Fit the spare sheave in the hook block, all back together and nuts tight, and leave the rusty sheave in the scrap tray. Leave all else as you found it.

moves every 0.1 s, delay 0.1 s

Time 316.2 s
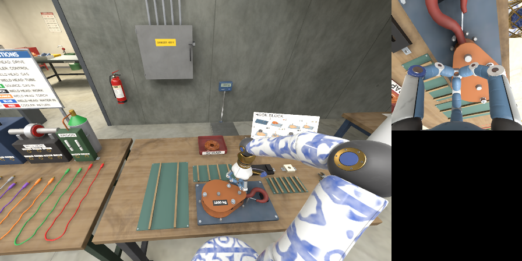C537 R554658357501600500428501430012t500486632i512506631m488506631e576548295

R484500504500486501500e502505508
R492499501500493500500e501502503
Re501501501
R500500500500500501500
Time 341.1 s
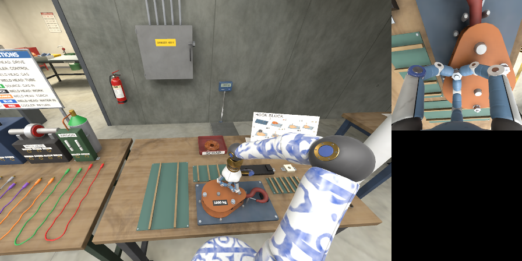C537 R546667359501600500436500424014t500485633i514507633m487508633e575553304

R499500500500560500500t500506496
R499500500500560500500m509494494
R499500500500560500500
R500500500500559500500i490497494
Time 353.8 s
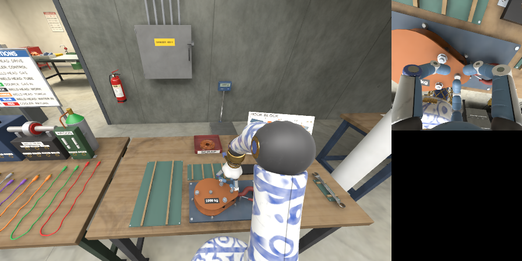C537 R545660359501600500597499475027t500479633i518511632m481511633e540541300

B490451508
B490450508
B491451507
B492455507
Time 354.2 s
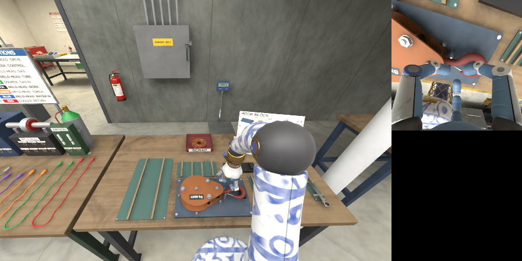C537 R545660359501600500597499475027t500479633i518511632m481511633e540541300

B492460507
B493466505
B495474504
B497482503
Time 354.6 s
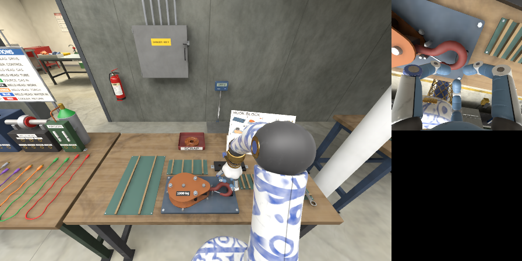C537 R545660359500600500597500475027t500479633i518511632m481511633e539541300

B499492501
hold
hold
R504495500500498500500t500496500i503502500m497502500
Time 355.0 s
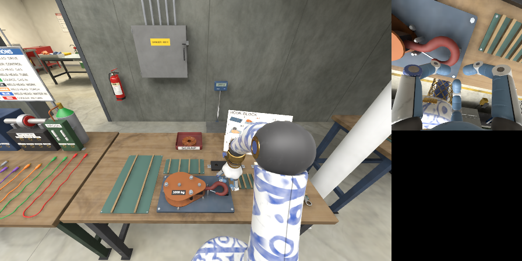C537 R545660359501600500597500475027t500479633i518511632m481511633e539541300

R512491501500497500500
R527493503500497500500i503501500
R542497504500497500500
R553500505500497500500
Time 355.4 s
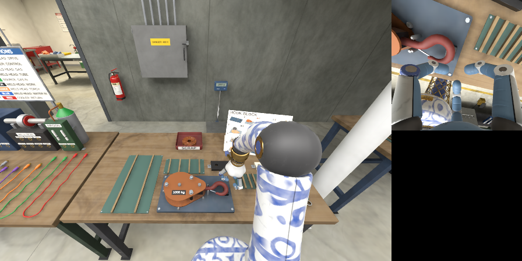C537 R551657360501600500598500478033t500475633i521513633m479513633e542540299

R557500505500496500500
R558500505500496500500
R558500505500497499500
R558500505500497499500
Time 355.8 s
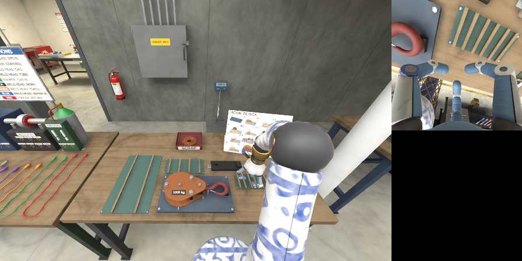C537 R574657362500600500599500484034t500475633i522512633m478513633e550543303

R559500506501497499500
R558500505501497500500
R558500505500497500500
R557500505500497499500
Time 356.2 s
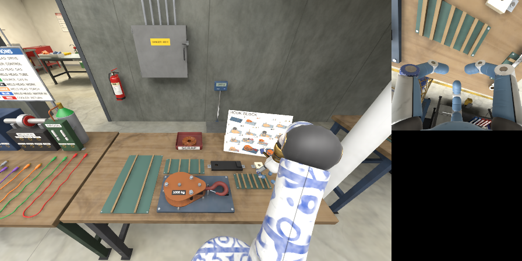C537 R600657364499600500599501488034t500475633i522512633m478513633e561549308

R558499505501497499500
R557499505501496499500
R558500505501496499500
R557502505500497499500e536532506
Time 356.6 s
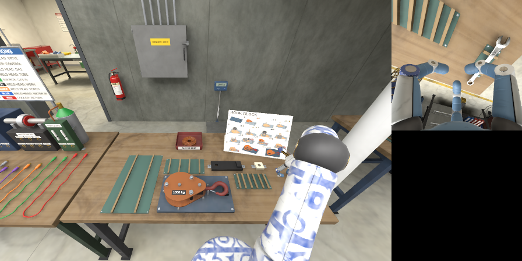C537 R624657366500600500600500493034t500475633i522512633m478513633e574558313

R553505505500497499500
R543516504501497499500
R529526503501497499500
R515525502501498499500
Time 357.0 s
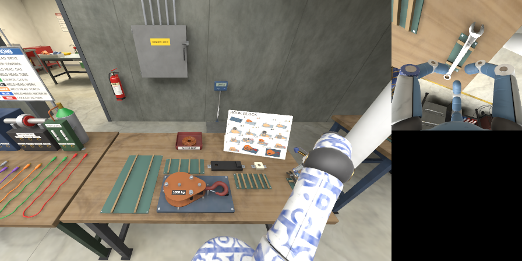C537 R646660367499600499600501499034t500475633i522512633m478513633e589573315

R505519501501498499500
R500510500
hold
R500500501500500500500
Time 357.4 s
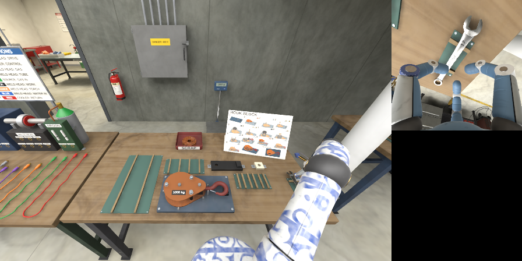C537 R650669368500600500600500501034t500475633i522512633m478513633e592580317

hold
hold
R499506499500501500500
R498512499
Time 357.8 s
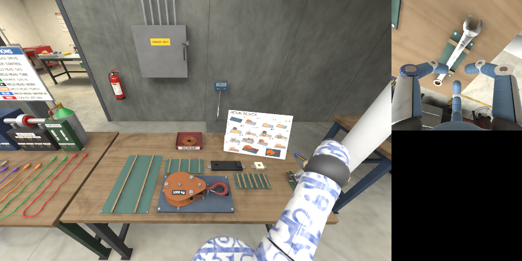C537 R650669368500600500600500501034t500475633i522512633m478513633e593580317

R498517500500501500500
R498520500500502500500
R498521499
R498519499
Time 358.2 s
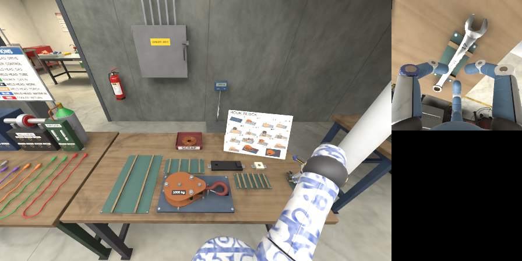C537 R650676368500600500600500499034t500475633i522512633m478513633e593582318

R499515500
R500511500
R500509500
R500508500
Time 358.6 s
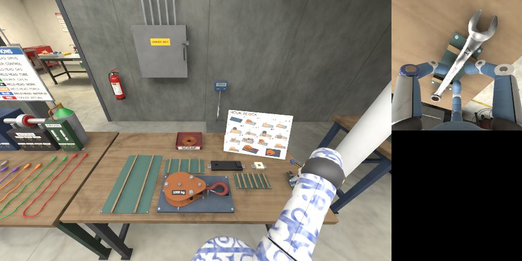C537 R649682368500600500600500499034t500475633i522512633m478513633e594585319

R500505500
hold
R500501500500501500500
hold
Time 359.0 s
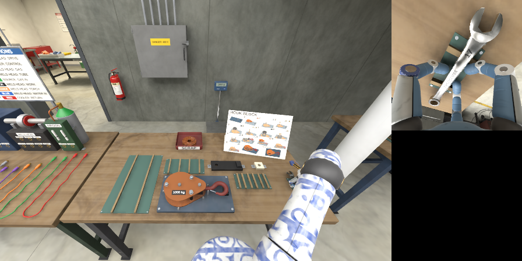C537 R649685368500600500600500499034t500475633i521512632m478513633e594586319

R500500500500500500500i501501501
Rt500504500i499500501m502498500
Rt500506500i497498501m504497500
Ri496498501m504497500
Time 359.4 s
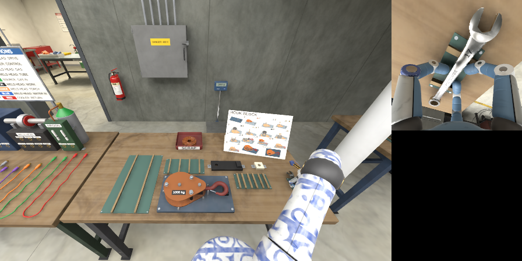C537 R649685368500600500600500498031t500477633i521512632m479512633e594586319

Rt500499500i496498500m504498500
Ri496497500m501500500
Ri496497500
Ri496497500m499500500
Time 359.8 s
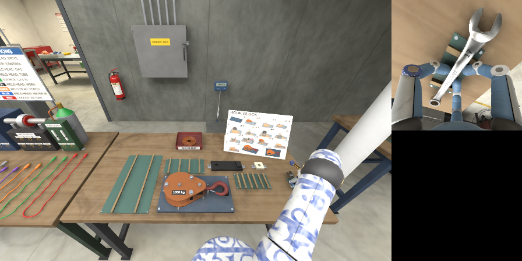C537 R649685368500600500600500498025t500477633i516510633m482510633e594586319

Ri498498500
Rt500503498i498498498m503498498
Rt500505498i496498497m506497497
hold
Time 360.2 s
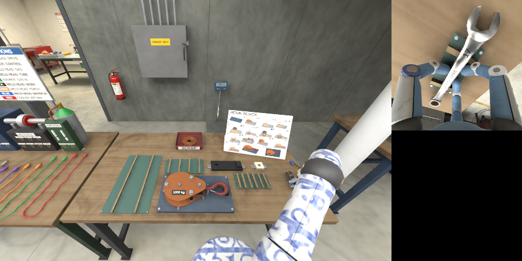C537 R649685368500600500600500498023t500478633i514508633m483510632e594586319

Ri497497497
Rt500504498m502497499
Ri498496498
Ri499497499
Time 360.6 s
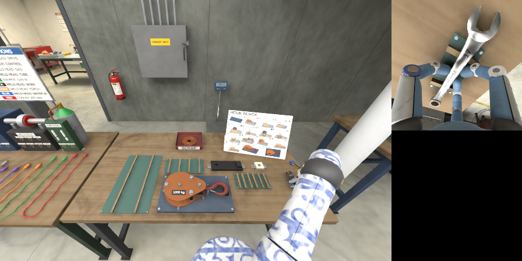C537 R649685368500600500600500498019t500479633i512508631m486509631e594586319

R500499500t500505498i498496499
R500494500t500506497i496495498m503496498
R500488500i496495497
R499482500t500507496i496494496m504495497
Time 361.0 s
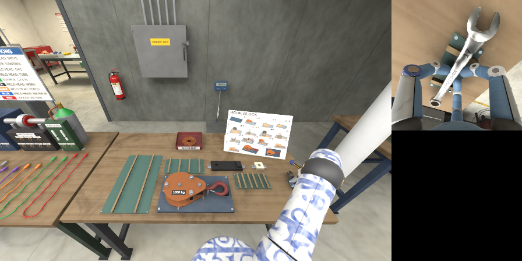C537 R649683368500600500600500498018t500479633i512508632m487509631e594586319

R499478499i496494497
R500476499m503495498
R500476500i497494497
R500476500
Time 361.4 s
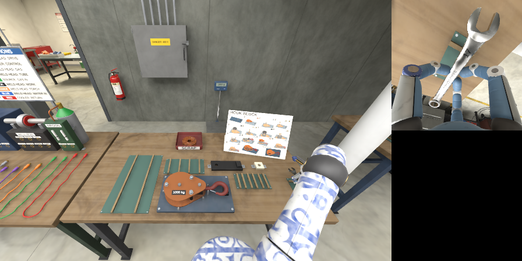C537 R649674367500600500600500498017t500479633i511508632m488508631e592581318

R500477500
R500476500
R498478500500499500500
R489481502500493500500
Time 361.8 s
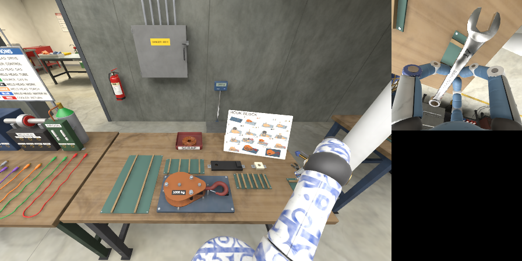C537 R649664368500600500600500498017t500479633i511508632m488508631e591577316

R477486504500486500500
R464492507500478500500i498494497m501496498
R455496509500471500500
R448498510499466500500
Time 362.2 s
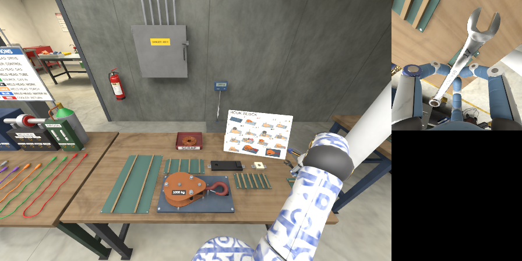C537 R638659370500600501597499524017t500479633i511508632m488508631e585569315

R444498511499464500500
R443498511500464500500
R444498511500465501500
R444498510499464501500
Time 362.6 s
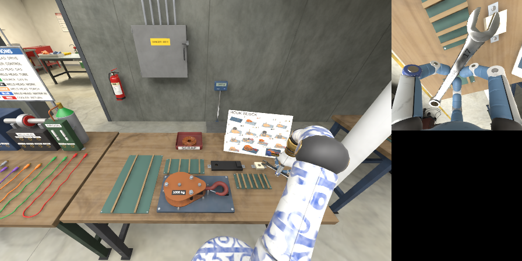C537 R614659375501600500571499570017t500479633i511507632m488508631e576560313

R444499511499464500500
R443499511500464500500t500508496m500495499
R443499511500464501500
R445499510500465501500e489496501
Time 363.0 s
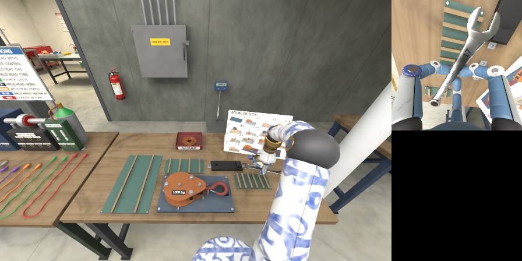C537 R590659380501600500525500597017t500479633i511507632m487508631e568555313

R444499511500464500500t500507496i495496496m505497497e490498503
R443499511500464500500
R444499511500464501500
R444500511500464501500
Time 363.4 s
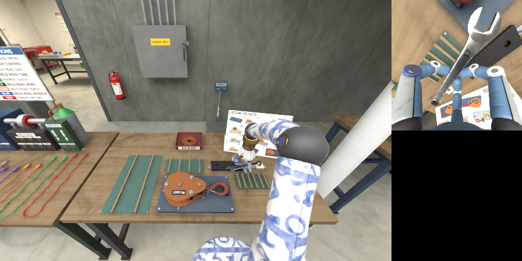C537 R566659384500600500472500596016t500479633i510508631m489508631e562554314

R443500511500464500500
R444500510500465500500
R444500510501464501500
R444500510501464501500
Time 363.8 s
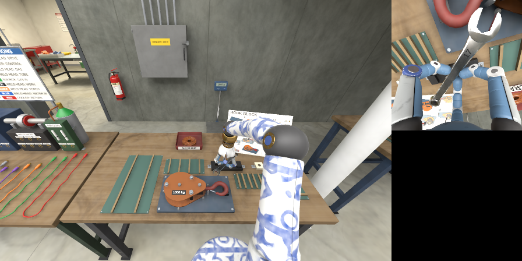C537 R541659389500600500426500567015t500479633i509508631m490508631e556556319

R444500510500465500500
R448500510500467500500
R452500510501469501500
R460500508501474501500
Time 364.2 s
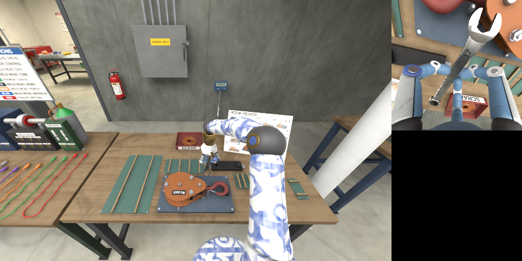C537 R518659394500600499402500522015t500479633i509508631m490508630e549561326

R469500506501480500500
R478500504501486500500
R487500502500492500500
R494499500500496500500
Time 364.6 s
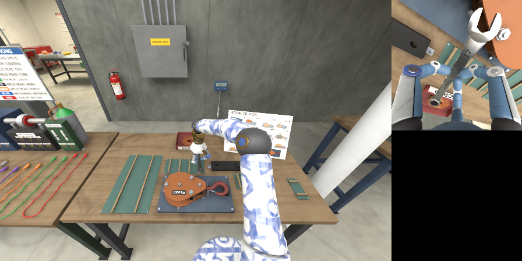C537 R506660397500600500400500494015t500479633i509508631m490508630e543566330

R498499500
hold
hold
hold
R495501501500501499500
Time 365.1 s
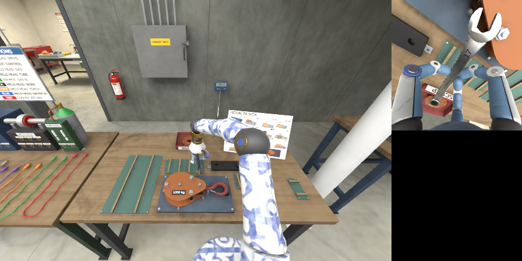C537 R505660397500600500400500492015t500479633i509508631m490508630e542567330

R489502503500501498500
R481504506500501496500
R477506507500501495500
R475508507500501495500
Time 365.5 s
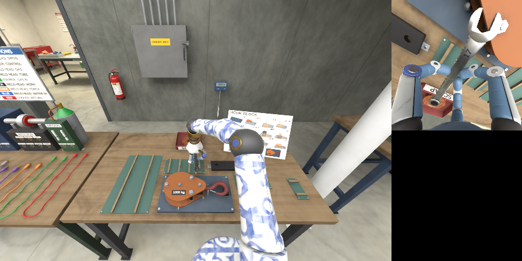C537 R500661398503600500400503493015t500479633i509508631m490508630e537570332

R478509506500501496500
R486510502
R495510499501500499500
R500506498
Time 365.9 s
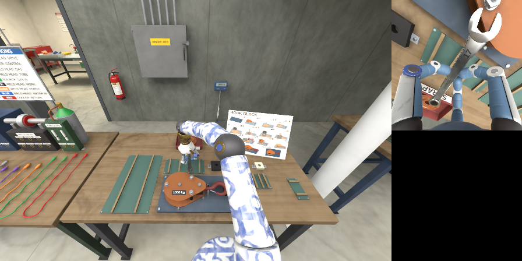C537 R492665400509600499401509494015t500479633i509508631m490508630e528576336

hold
hold
R501499500
hold
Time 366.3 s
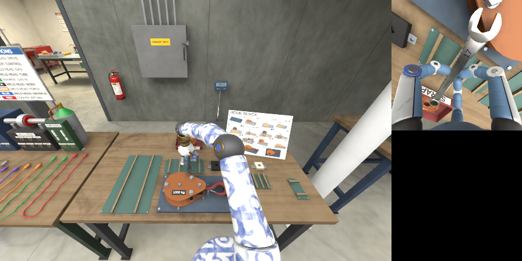C537 R492667400509600500401509494015t500479633i509508631m490508630e528577336

hold
R501500499
R501500496
R502500495
R502499494
